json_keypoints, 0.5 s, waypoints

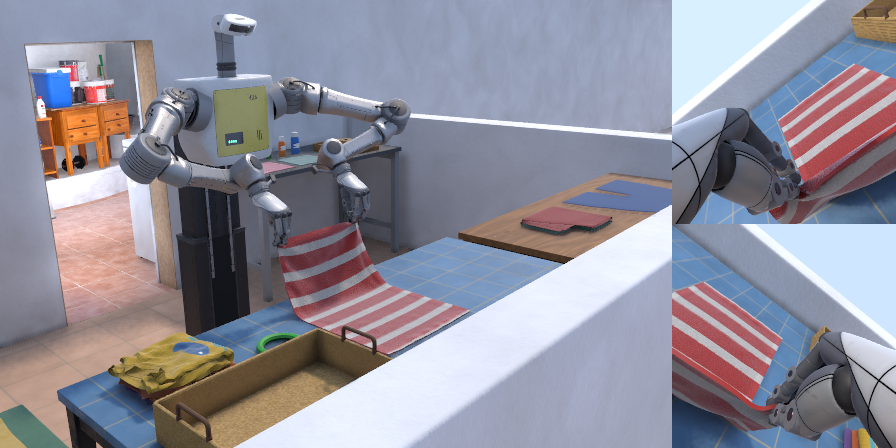R 474 -149 227, 5 0 -100, 100 1 5, 0, tips 17 42 135, 26 53 135, 7 55 136, -11 51 131. L 473 165 227, 4 0 -100, -100 -1 -4, 0, tips 17 -44 134, 25 -55 136, 3 -55 135, -11 -51 131. Base. Camera 1906 -1326 810, -69 67 -28, 71 71 -3
{"right": {"points": [468.6, -149.2, 346.5, 464.2, -148.8, 226.2, 484.1, -148.7, 227.1], "thumb": [17.1, 42.1, 134.7], "index": [26.1, 53.1, 135.4], "middle": [6.7, 54.9, 135.9], "ring": [-11.2, 51.3, 131.5]}, "left": {"points": [467.6, 164.7, 346.5, 462.7, 164.5, 226.2, 482.7, 164.7, 227.0], "thumb": [17.4, -44.0, 134.4], "index": [25.4, -54.7, 135.9], "middle": [3.0, -55.3, 135.4], "ring": [-11.3, -51.2, 131.1]}, "base": [0.0, 0.0, 0.000]}

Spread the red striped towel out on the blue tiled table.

{"right": {"points": [466.9, -149.4, 343.7, 462.1, -149.2, 223.4, 482.1, -149.1, 224.3], "thumb": [22.0, 81.7, 113.8], "index": [18.4, 31.1, 124.4], "middle": [5.6, 42.4, 129.3], "ring": [-11.2, 50.8, 131.4]}, "left": {"points": [465.3, 165.0, 343.9, 460.2, 165.0, 223.6, 480.2, 165.2, 224.4], "thumb": [22.4, -80.4, 115.2], "index": [19.1, -31.2, 124.1], "middle": [5.7, -44.4, 129.2], "ring": [-11.3, -52.0, 131.1]}, "base": [-0.1, -0.3, 0.000]}
